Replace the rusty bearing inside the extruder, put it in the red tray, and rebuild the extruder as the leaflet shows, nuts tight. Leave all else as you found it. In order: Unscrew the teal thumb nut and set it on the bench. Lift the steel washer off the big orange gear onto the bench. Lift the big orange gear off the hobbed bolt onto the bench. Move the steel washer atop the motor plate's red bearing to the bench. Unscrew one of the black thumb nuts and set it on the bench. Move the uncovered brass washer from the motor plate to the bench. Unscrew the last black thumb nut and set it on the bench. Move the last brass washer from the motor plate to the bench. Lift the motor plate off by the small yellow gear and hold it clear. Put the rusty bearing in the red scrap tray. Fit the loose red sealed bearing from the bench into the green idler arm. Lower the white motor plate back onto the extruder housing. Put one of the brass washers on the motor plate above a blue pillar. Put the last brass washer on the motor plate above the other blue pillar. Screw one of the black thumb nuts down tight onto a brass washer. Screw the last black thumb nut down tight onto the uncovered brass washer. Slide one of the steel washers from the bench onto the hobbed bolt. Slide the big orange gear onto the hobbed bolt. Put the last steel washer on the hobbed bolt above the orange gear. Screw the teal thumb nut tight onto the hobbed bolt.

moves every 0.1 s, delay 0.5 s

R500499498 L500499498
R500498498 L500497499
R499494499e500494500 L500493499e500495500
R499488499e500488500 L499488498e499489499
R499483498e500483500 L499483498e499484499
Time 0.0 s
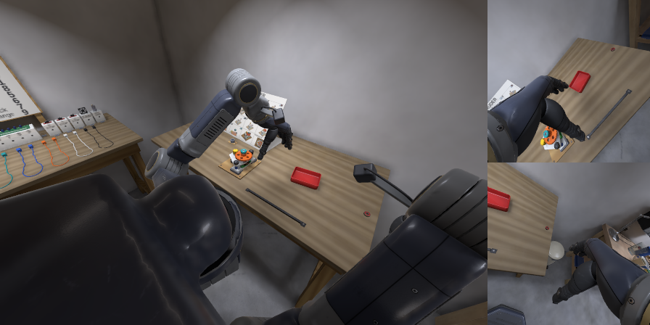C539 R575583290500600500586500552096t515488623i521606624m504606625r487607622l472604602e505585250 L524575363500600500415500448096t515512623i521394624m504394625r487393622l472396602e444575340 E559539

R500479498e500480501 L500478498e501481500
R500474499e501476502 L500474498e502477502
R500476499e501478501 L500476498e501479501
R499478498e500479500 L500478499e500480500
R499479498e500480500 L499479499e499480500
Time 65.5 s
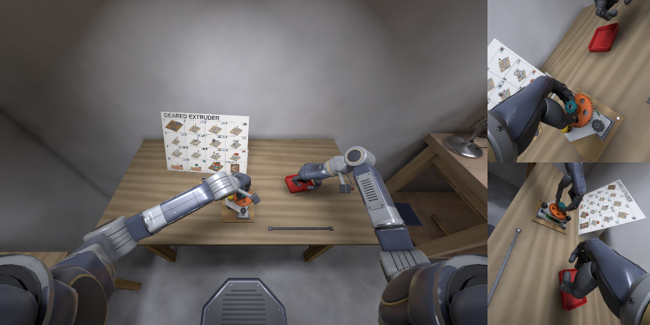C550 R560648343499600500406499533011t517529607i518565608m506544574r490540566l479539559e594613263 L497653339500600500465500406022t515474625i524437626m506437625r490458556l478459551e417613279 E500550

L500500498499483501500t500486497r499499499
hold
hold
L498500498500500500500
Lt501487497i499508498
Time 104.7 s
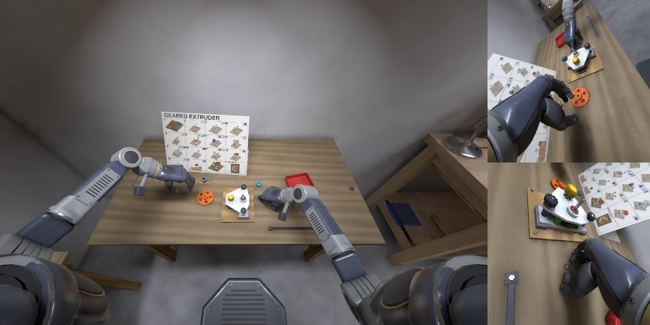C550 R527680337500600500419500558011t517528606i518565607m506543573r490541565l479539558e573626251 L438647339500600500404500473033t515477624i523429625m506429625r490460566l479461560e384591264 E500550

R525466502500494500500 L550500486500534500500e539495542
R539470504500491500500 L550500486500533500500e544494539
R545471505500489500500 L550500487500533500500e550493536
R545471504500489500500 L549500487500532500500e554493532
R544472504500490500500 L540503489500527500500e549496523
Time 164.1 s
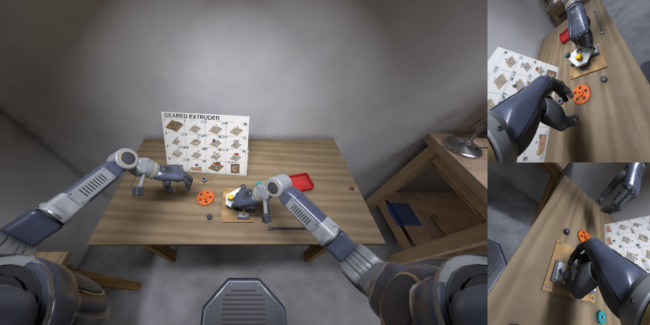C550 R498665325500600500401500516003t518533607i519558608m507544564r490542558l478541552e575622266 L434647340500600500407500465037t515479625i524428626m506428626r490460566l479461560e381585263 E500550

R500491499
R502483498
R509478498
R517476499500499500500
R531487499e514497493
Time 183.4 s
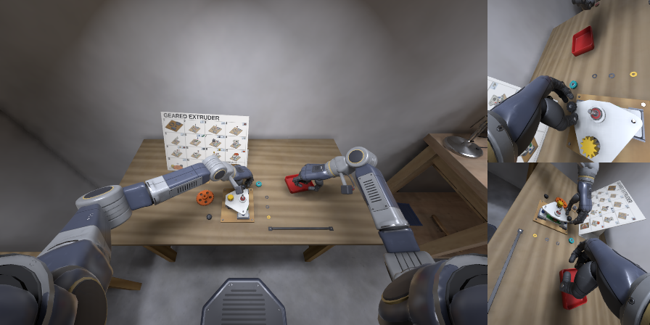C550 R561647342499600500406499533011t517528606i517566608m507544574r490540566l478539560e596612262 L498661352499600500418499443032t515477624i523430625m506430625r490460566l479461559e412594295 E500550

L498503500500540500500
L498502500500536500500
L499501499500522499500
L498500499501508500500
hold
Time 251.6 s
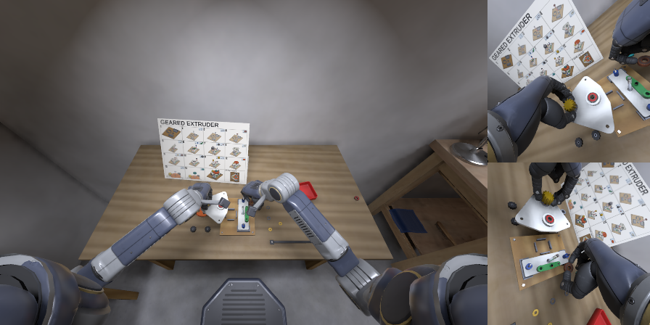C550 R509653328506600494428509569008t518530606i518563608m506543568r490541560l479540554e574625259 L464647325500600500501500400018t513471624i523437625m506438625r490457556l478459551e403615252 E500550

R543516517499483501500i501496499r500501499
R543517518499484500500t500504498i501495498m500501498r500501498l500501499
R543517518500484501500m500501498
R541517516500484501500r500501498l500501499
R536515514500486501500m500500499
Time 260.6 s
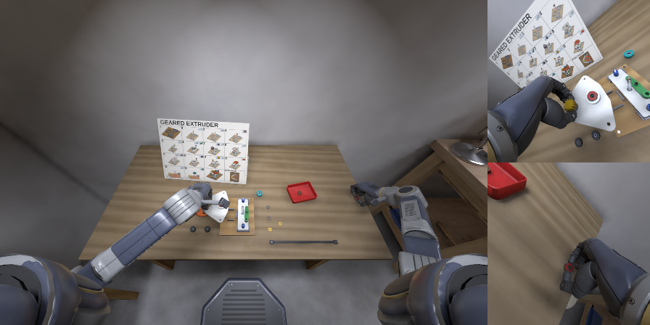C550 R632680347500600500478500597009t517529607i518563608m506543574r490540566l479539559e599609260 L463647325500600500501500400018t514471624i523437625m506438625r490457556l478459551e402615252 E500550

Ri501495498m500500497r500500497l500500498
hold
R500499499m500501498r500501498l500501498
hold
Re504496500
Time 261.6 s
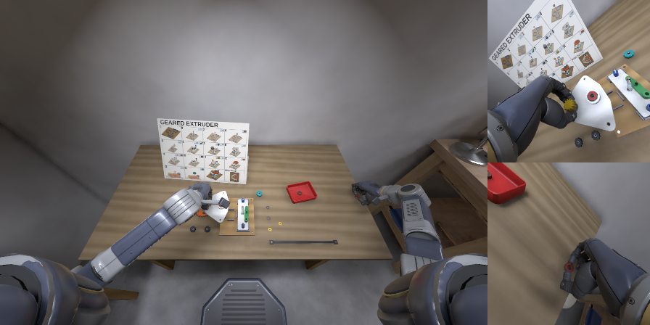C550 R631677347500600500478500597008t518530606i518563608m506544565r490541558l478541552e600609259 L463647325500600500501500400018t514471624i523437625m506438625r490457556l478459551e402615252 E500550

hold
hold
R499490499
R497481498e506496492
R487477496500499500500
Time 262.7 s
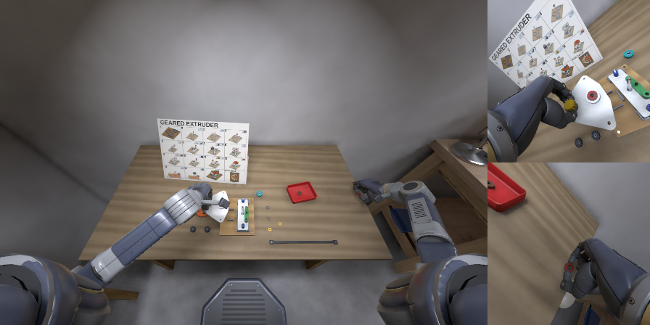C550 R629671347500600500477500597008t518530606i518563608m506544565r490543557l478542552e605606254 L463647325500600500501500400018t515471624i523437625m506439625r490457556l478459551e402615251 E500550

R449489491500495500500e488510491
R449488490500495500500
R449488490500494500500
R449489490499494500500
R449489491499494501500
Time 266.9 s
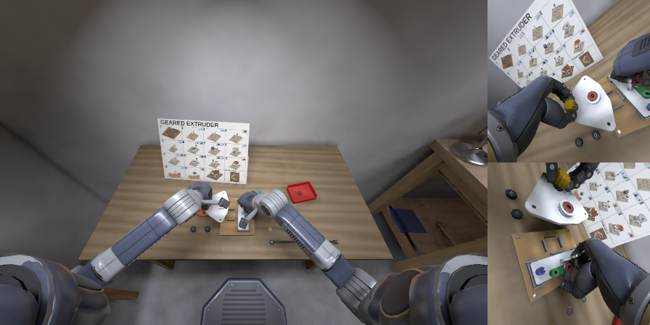C550 R502669325505600494435508575008t518531606i518563608m506544565r490543557l478542552e571626254 L463647325500600500501500400018t514471624i523437625m506438626r490457556l478459551e403615252 E500550

R501502499
R501503499
R500502498
hold
Lt505473490m500511495
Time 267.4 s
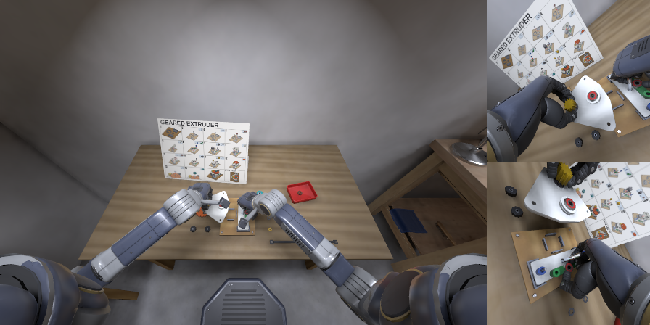C550 R502671325506600494435509575008t518530607i518563608m506544565r490543557l478542552e571626254 L463647325500600500501500400018t514471624i523437625m506438626r490457556l478459551e403615252 E500550

hold
Ri501497499
Rt500501500i500499500
Rt500499500i500501500
Rt500498500i500502500
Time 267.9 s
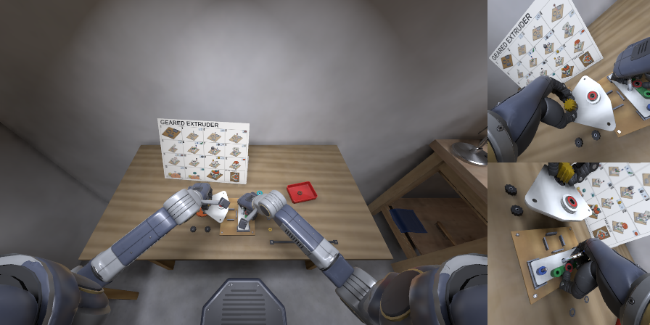C550 R502672325506600494435508575009t518530607i518562608m506544565r490543557l478542552e571626253 L463647325500600500501500400018t514471624i523437625m506438626r490457556l478459551e403615252 E500550

Rt500496500i500503500
Ri500503500
Ri499503500m500500502r500500502l500500502
Rt499500500m500499506r500498503l501498503
Rt499501499m500500506r500499503l500499502
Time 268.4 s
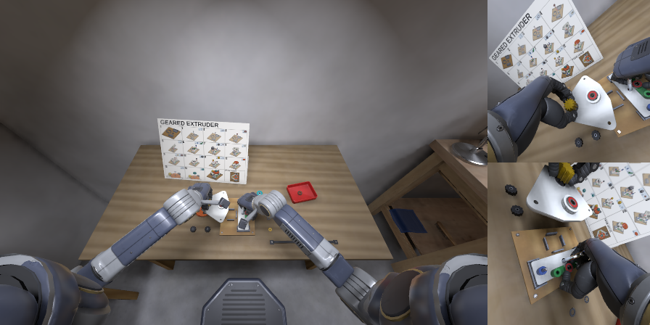C550 R502672325506600494435509575009t518529607i518563608m506544565r490543557l478542552e571626253 L463647325500600500501500400018t515471624i523436625m507438625r490457556l478459551e402615252 E500550

R501499499m500500505l500500502
Rr500500502l500500502
Rm500500502
R501498499m500500502r500500502l500500502
R501492499r500500502
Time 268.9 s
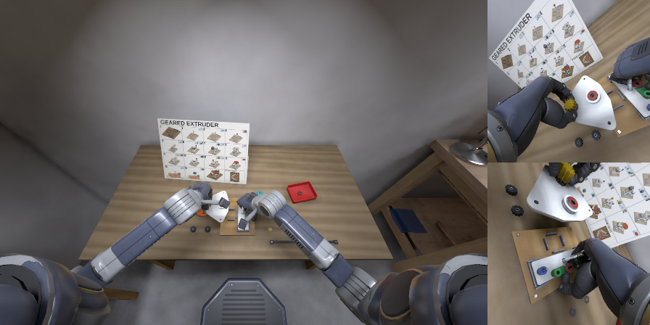C550 R502672325506600494435509575015t518525607i517567608m506544567r490542559l478541554e571626253 L463647325500600500501500400018t515471624i523436625m507438625r490457556l478459551e403615252 E500550

R500484499r500500502
R500472499r500500502l501500501
R501463499m500500501
R501464499l501499501
R503470499499499500500r500499501
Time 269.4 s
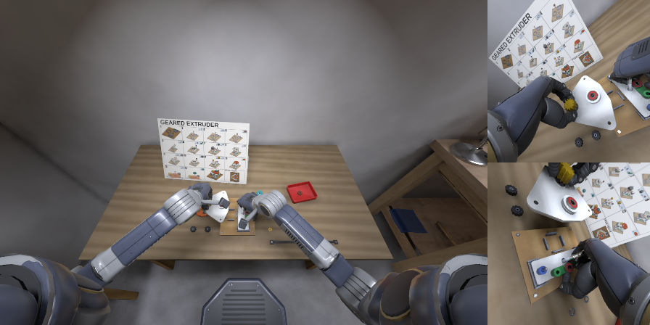C550 R503671325506600494435509575014t517526606i517568608m506544573r490541563l478540557e571626253 L463647325500600500501500400018t515471624i523436625m507438625r490457556l478459551e403615252 E500550

R514482499499496500500e511495505
R528493500500493501500r500499501l500499501e514497492
R541497501500490501500e518497485
R550497501499488501500e522494486
R553496502499487501500
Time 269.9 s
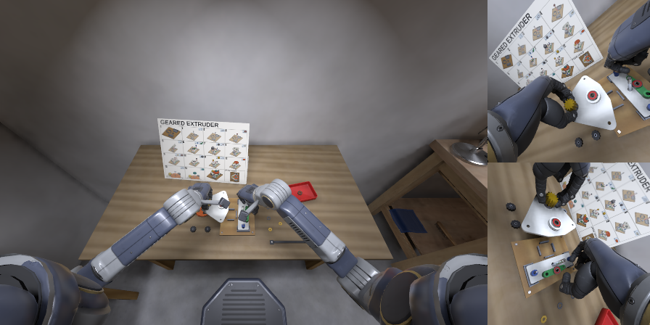C550 R503655325506600494435508575014t517526606i517568608m506544574r490541565l479540559e573625259 L463647325500600500501500400018t515471624i523436625m507438625r490457556l478459551e403615252 E500550

R553496502499487500500 L502499499
R553495502499486500500 L508499499500500499500
R553494502499486501500 L516499499501499498500
R552494501499487501500 L522499498501499497500
R549494501499488501500 L526499498501499496500
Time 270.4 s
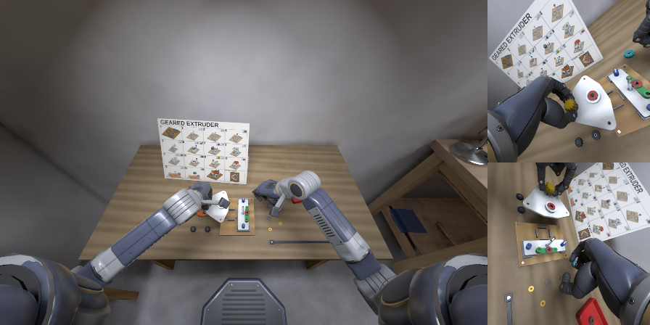C550 R522651326505600494423508563014t517526606i517568608m506544574r490540566l478539560e581622255 L463647325500600500501500400018t515471624i523436625m507438625r490457556l478459551e402615252 E500550

R539495501499490501500 L527499499501499496500
R527496500500493501500e513488503 L526499499501498497500
R514498499504496502500 L522499499501498497500
R504499498506499504500 L517499498501499497500
R499499498504500504500 L509499498
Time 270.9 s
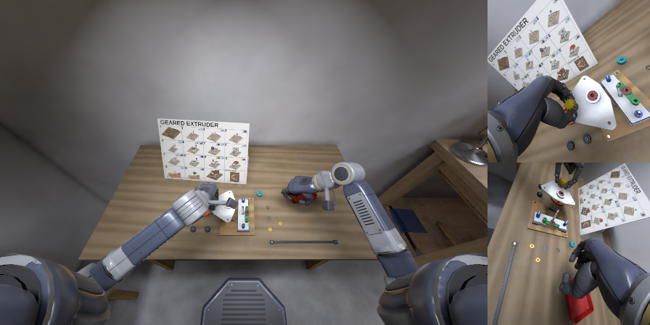C550 R551648328505600494409507541014t517526606i517568608m506544574r490540566l478539560e594616252 L471647325503600501502501400018t515471624i523436625m507438625r490457556l478459551e407618253 E500550

hold
hold
hold
hold
hold
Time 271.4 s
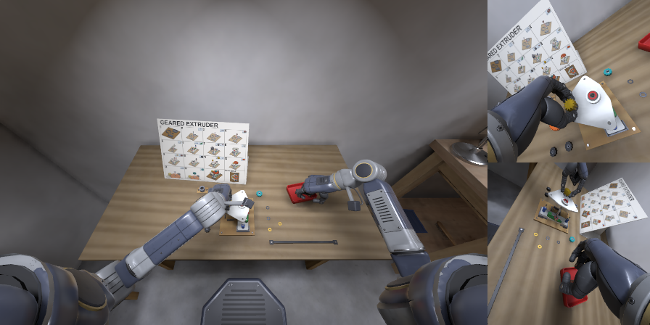C550 R561647328500600499406501533014t517526606i517568608m506544574r490540566l478539560e598613250 L483648325509600502505502400018t515471624i523436625m507438625r490457556l478459551e416622256 E500550

R498500498 L498498499
hold
hold
hold
hold
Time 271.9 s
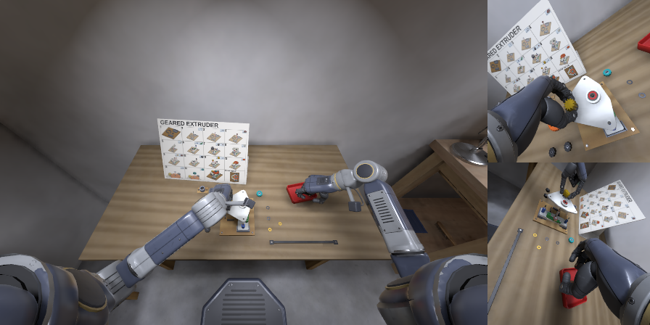C550 R561647328500600500406500533014t517526606i517568608m506544574r490540566l478539560e598613249 L484648325509600502505502400018t515471624i523436625m507438625r490457556l478459551e417623256 E500550

L499502499501501499500t503473490m499510496
L499506499501502498500
L499507498
L499506498
L500506499500501500500
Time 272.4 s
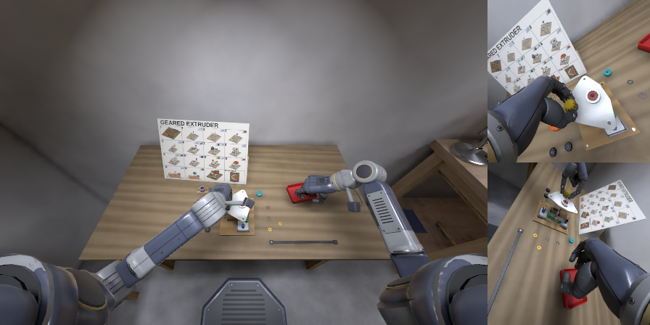C550 R561647328500600500406500533014t517526606i517568608m506544574r490540566l478539560e597613249 L483648325509600502505502400018t515471624i523436625m507439625r490457556l478459551e417623256 E500550

L499507499
L499507499
L499505499
L500502498
hold
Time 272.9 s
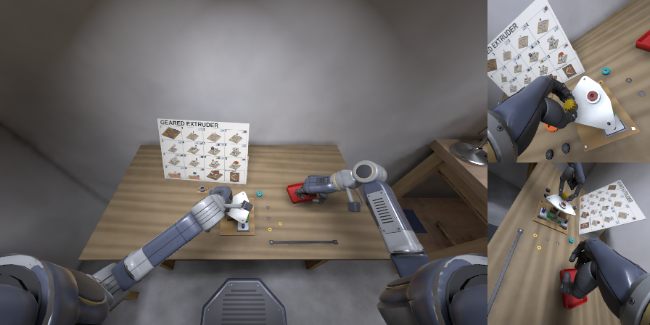C550 R561647328500600500406500533014t517526606i517568608m506544574r490540566l478539560e597613250 L483652325510599503503503400018t515471624i523436625m506438626r490457556l478459551e415622254 E500550

hold
L500502499
L500505499501499499500
L499506499
L499506498
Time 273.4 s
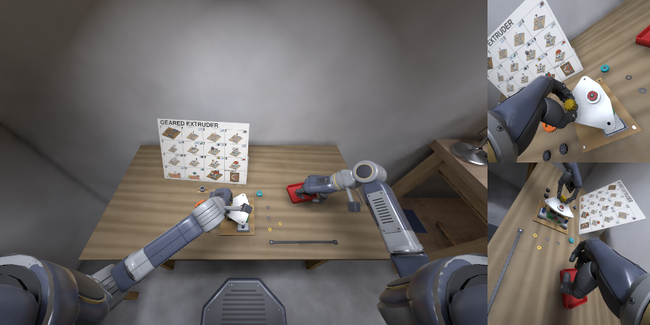C550 R561647328500600500406500533014t517526606i517568608m506544574r490540566l478539560e597613249 L483655325510599503502503400018t515471624i523436625m506438626r490457556l478459551e414622254 E500550

L499506499
L499505499
L500502499
hold
L499500499
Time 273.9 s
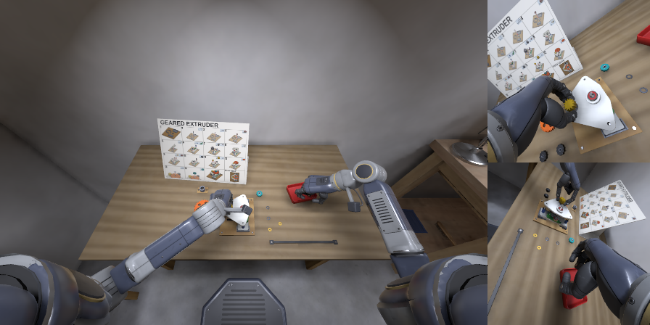C550 R561647328500600500406500533014t517526606i517568608m506544574r490540566l478539560e597613249 L483658325511599504503503400018t515471624i523436625m506438626r490457556l478459551e414622253 E500550

hold
L499500499
L499502499
L499505499500500499500
L499507499501500498500
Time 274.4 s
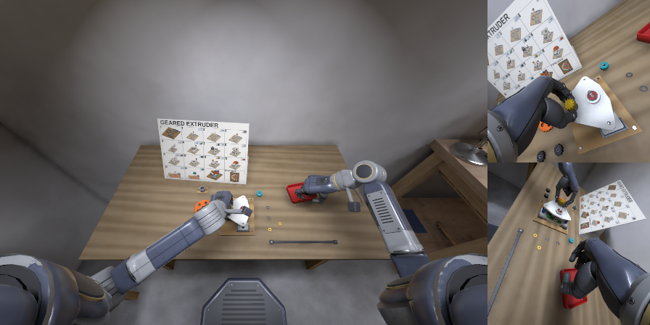C550 R561647328500600500406500533014t517526606i517568608m506544574r490540566l478539560e597613250 L483660325511599504503503400018t515471624i523436625m506438625r490457556l478459551e413622253 E500550

L500508499501501498500
L500506500
hold
L499500499
hold
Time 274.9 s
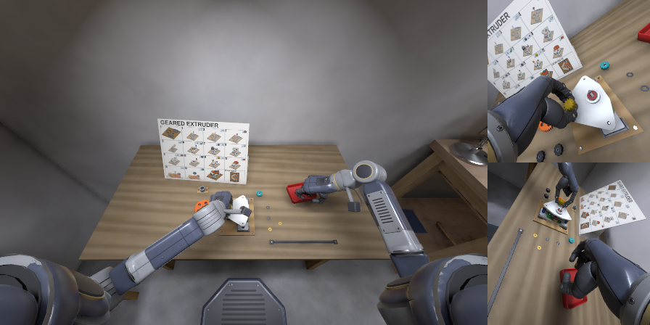C550 R561647329500600500406500533014t517526606i517568608m506544574r490540566l478539560e597613250 L483660325512599504504504400018t515471624i523436625m506439625r490457556l478459551e413621253 E500550

L499501499t501480493i498512496m500507497
Lt500493498i499504499m500502499
Lt500501500i500499500m500499500
Lt500502500i500498500m500498500
Lt500503500i500497500m500497500
Lt500504500i500496500m500496500
Lt500509500i500491500m500488500r500500503l500501502
Lt499510500i500494500m500488500r500501503l500502505
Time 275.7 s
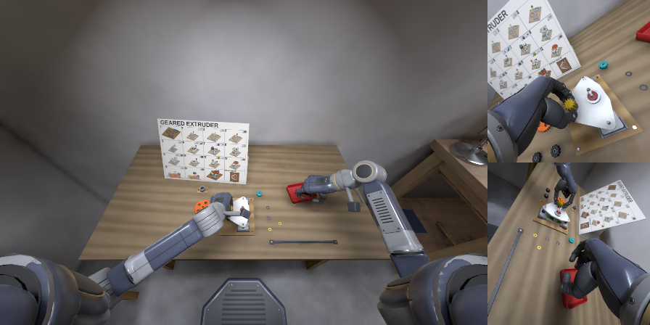C550 R561647329500600500406500533014t517526606i517568608m506544574r490540566l478539560e597613250 L483662325513599505503504400020t515472624i523435625m506438625r490457556l478459551e412621252 E500550

Lt499510500m501491500r500502507l500501504
Lt499508501m501499500r500501503
Lr500500502l500500502
Lm500502500r500500502
Lt500503501r500500503
L500501499t500502500l501500502
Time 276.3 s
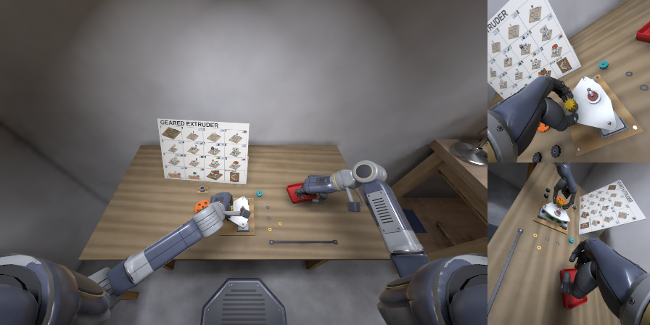C550 R561647328500600500406500533014t517526606i517568608m506544574r490540566l478539560e597613250 L483662325513599505503504400036t516478624i523426625m506427625r490458558l478460554e412621252 E500550

L500500499t500501500r500500502
L500494499t499500500
L500487498t500499500r500501501l500501501
L500479498t500497500
L499475499500501500500
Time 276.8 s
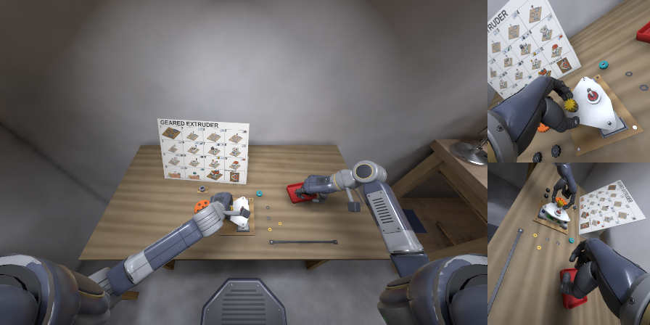C550 R561647329500600500406500533014t517526606i517568608m506544574r490540566l478539560e597613250 L483662325513599505503504400043t515484625i523426625m506426625r490459564l478460557e412621252 E500550

L499481499501508501500t500497500
L499489499503517501500
L499493499504526501500t500499500
L499495499504533501500
L499496499504536501500
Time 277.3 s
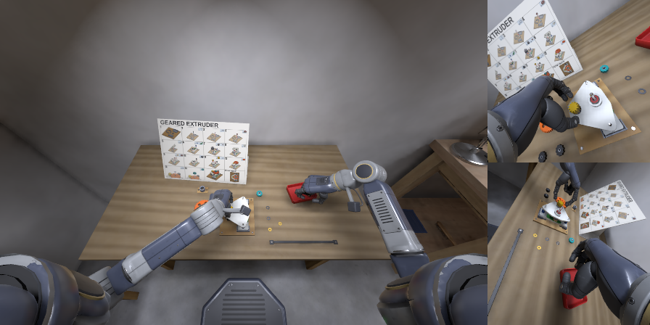C550 R561647328500600500406500533014t517526606i517568608m506544574r490540566l478539560e597613250 L483655325513599505503504400041t515482624i523426625m506426625r490460566l478461559e412621252 E500550

L500497499504537501500e462445536
L500497498505537501500
L499497499505535501500
L499497500503526501500
L499497500502518500500e503442537
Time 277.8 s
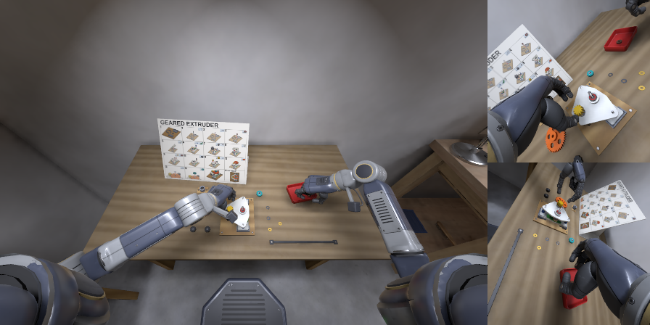C550 R561647328500600500406500533014t517526606i517568608m506544574r490540566l478539560e597613250 L483650325512599505459509409040t515480624i523426625m506426625r490460566l478461559e399611259 E500550

L498498499502514500500
L497498500502512500500e510463522
R500499499 L492499500501509500500
L484499500501505500500
L471499499
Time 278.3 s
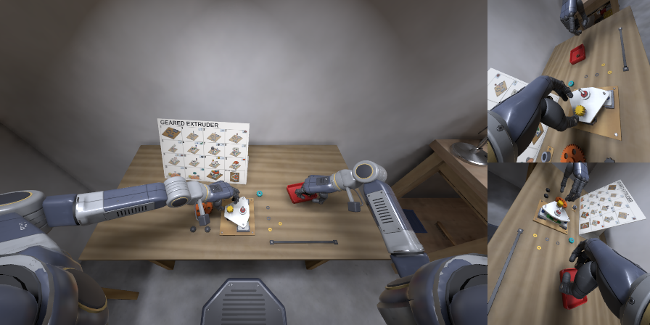C550 R561647328500600500406500533014t517526606i517568608m506544574r490540566l478539560e598613249 L483649324512599504415513449039t515480624i523426625m506426625r490460566l478461559e386577280 E500550

L459499499500501500500
L452499500
L449499501e484516455
L448499502e489509463
L449498502e492506468
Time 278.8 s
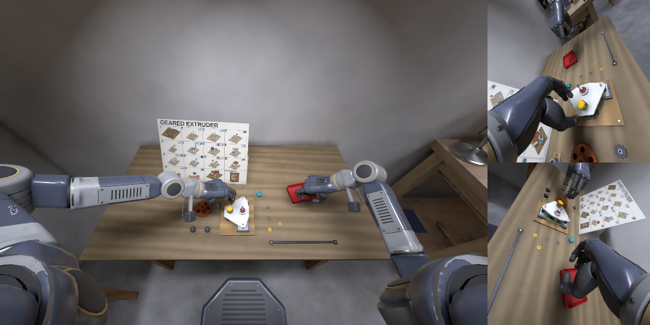C550 R561647328500600500406500533014t517526606i517568608m506544574r490540566l478539560e597613249 L477648325513599505408514464039t515480624i523426625m506426625r490460566l478461559e386564286 E500550

L452498502e495505474
L458498501e497502482
L471498500499500502500e498496493
L484499500498500505500
L495499500497501508500
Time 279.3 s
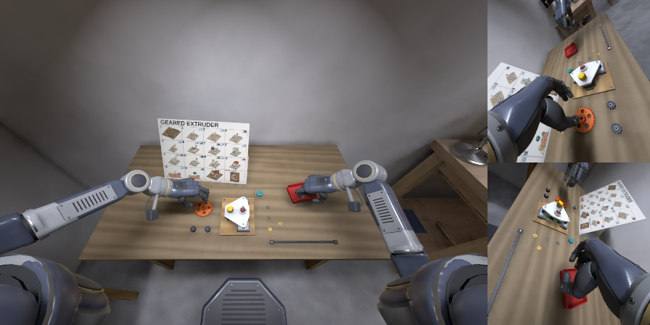C550 R561647329500600500406500533014t517526606i517568608m506544574r490540566l478539560e598613250 L450648326513599505408514465039t515480624i523426625m506426625r490460566l478461559e376573261 E500550

L500499500497500510500
L502499500498500507500
hold
hold
hold
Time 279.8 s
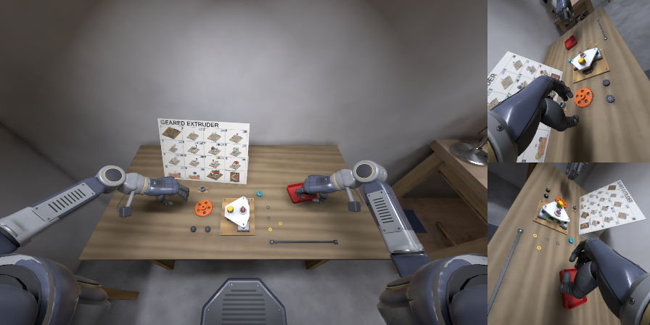C550 R561647329500600500406500533014t517526606i517568608m506544574r490540566l478539560e598613250 L434647327508600503407509465039t515480624i523426625m506426625r490460566l478461559e374573253 E500550

hold
hold
L501500499
hold
L501500498
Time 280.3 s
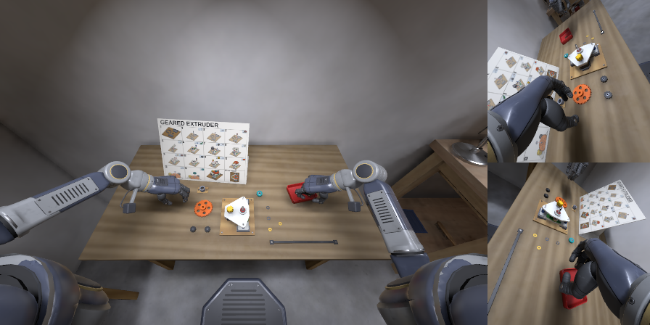C550 R561647328500600500406500533014t517526606i517568608m506544574r490540566l478539560e598613250 L433647327501600500406501465039t515480624i523426625m506426625r490460566l478461559e374567258 E500550

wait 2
B499500500
B491500500
B477500500
B467500500
B468500500
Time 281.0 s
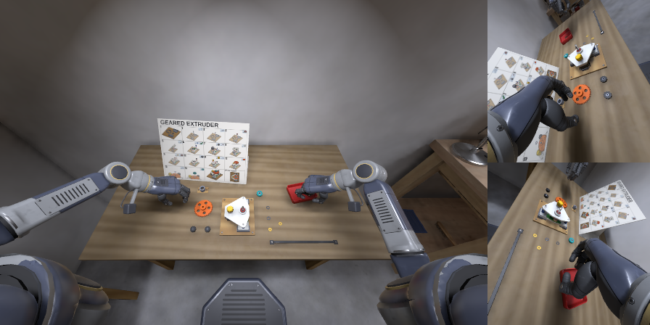C550 R561647328500600500406500533014t517526606i517568608m506544574r490540566l478539560e598613250 L434647327501600500406501465039t515480624i523426625m506426625r490460566l478461559e374567258 E500550

B479500500
hold
hold
hold
hold
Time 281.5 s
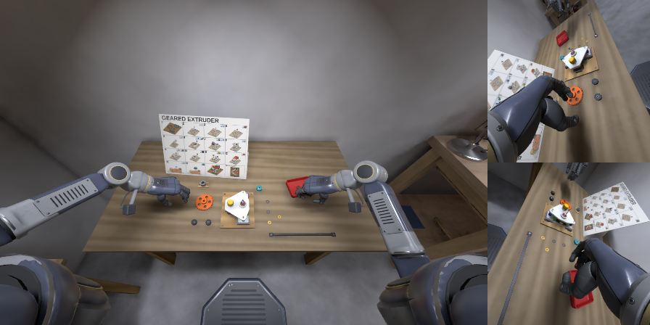C550 R561647327500600500406500533014t517526606i517568608m506544574r490540566l478539560e598613250 L434647326501600500406501465039t515480624i523426625m506426625r490460566l478461559e374567257 E500550

hold
hold
hold
hold
hold
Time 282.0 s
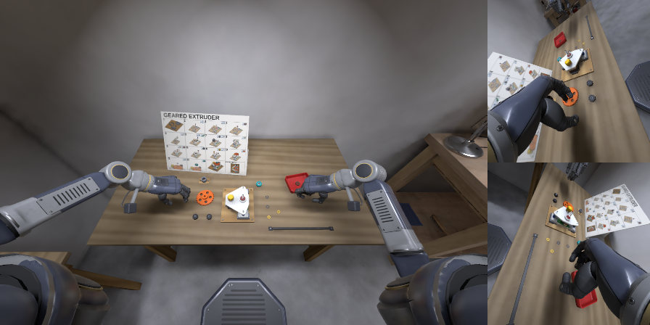C550 R561648328500600499406500533014t517526606i517568608m506544574r490540566l478539560e598613248 L434648326501600500406501465039t515480624i523426625m506426625r490460566l478461559e374567256 E500550

hold
R495505499500499500500t500502499i500498499l501500499
R488510498500498500500t500504499i501496498m500500497r500500498l501501498
R479518500500496500500t500501500i500499500m500500499r500501500l500501500
R472526503500494500500t500503499i500497499m500500498r500501498l500500499
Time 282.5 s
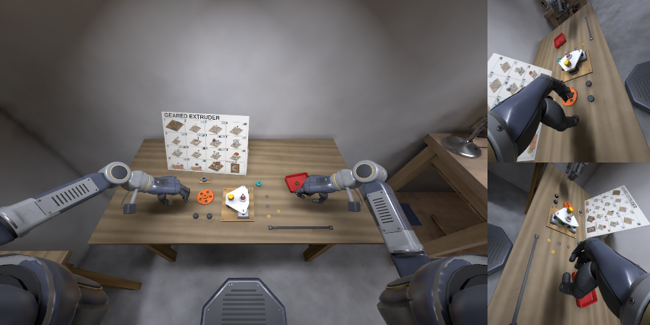C550 R561647329500600500406500533014t517526606i517568608m506544574r490540566l478539560e598613250 L434647327501600500406501465039t515480624i523426625m506426625r490460566l478461559e374567258 E500550

R467531504501494500500t500499500i500500501m500500502r500500501l500500501
R466531504501494500500t500499501i500501501
R469529503500494500500
R475526502500495500500
R486521501e495501507
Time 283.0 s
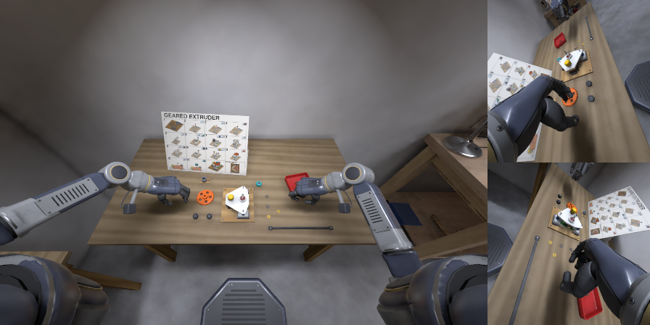C550 R554653329500600500404500529011t517529606i518565607m507544573r490540565l479539559e595615251 L434647327501600500406501465039t515480624i523426625m506426625r490460566l478461559e374567258 E500550

R495515500
R500508499
hold
hold
hold
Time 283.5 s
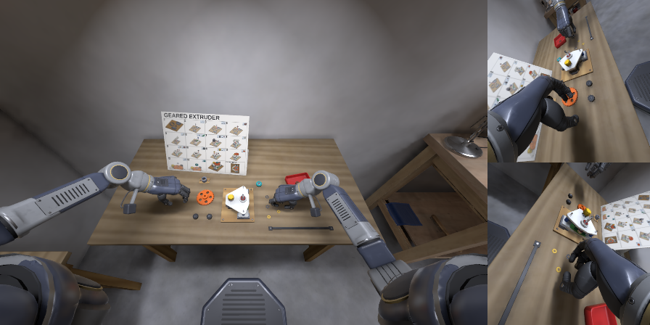C550 R538670331500600499402500518012t517528607i518566608m507544574r490540566l479539560e589618257 L434647327501600500406501465039t515480624i523426625m506426625r490460566l478461559e374567257 E500550

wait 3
R501499499
hold
hold
R501505498
R501511498
R500514498500499500500
R500513498
R500510498
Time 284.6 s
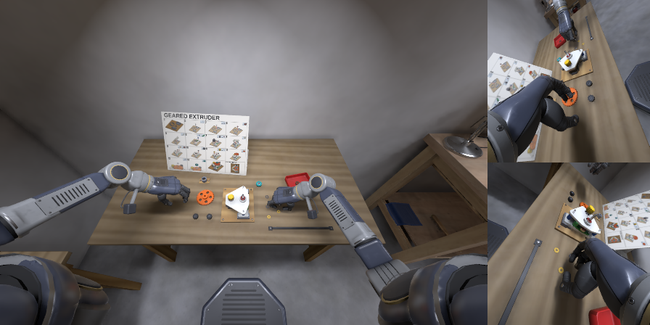C550 R538673331500600500402500519012t517528607i518566608m507544574r490540566l479539560e588619257 L434647327501600500406501465039t515480624i523426625m506426625r490460566l478461559e374567257 E500550

R501506499
hold
hold
R500500499t500504500i500496500
Rt500505500i500495500
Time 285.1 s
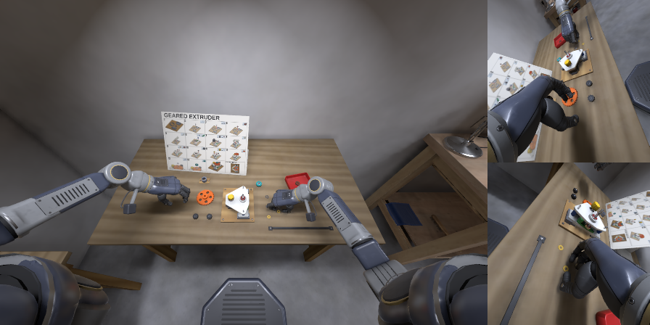C550 R538678331500600499402500518012t517528607i518566608m507544574r490540566l479539560e586619257 L434647327501600500406501465039t515480624i523426625m506426625r490460566l478461559e374567258 E500550

Ri500495500
Ri500495500
Rt500501500i501495500
Rt500502499i500495500
Rt500500499i500499500
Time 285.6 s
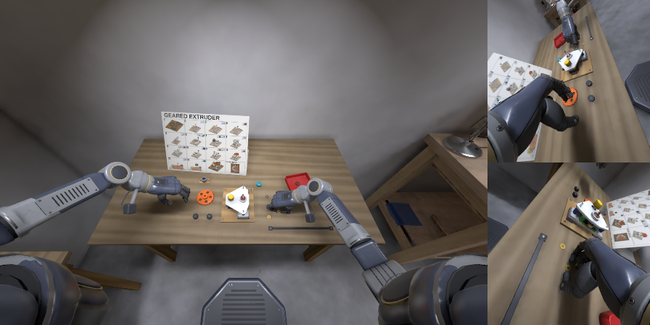C550 R538680331500600500402500518009t517530607i518564608m507544574r490540566l479539560e586620257 L434647327501600500406501465039t515480624i523426625m506426625r490460566l478461559e374567258 E500550

Ri500498499m500500499r500500499l500500499
R501500499t501503498i501497498m500500497r500500497l501500497
R501499499
R501497499t501504498i501496498m500500497r500500497l501500497
R500494499t500503499m500500497r500500497
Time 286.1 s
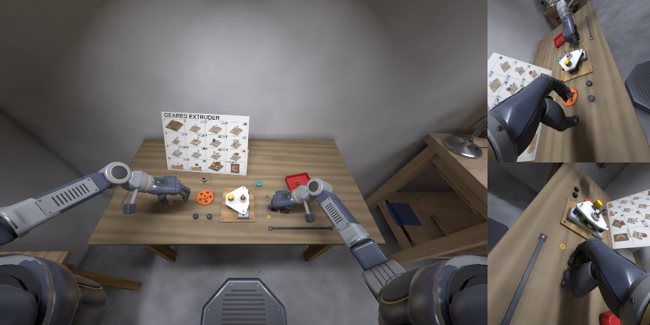C550 R537680331500600500402500518003t517533607i518558608m507544574r490540566l479539560e586620257 L434647327501600500406501465039t515480624i523426625m506426625r490460566l478461559e374567258 E500550

R500492499t499502499i500497499m500500497l500500498
R501493499m500500497r500501498l500501498
R501496499t500502499l500501499
R500498499
hold
